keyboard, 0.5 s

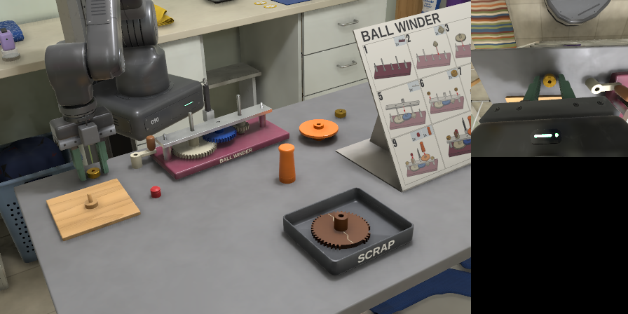R -327 526 933, 0 100 0, 85 0 53, 36. Camera 543, -3 48 87, 100 7 0

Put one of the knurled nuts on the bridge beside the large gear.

> d1 r9 q1 x36
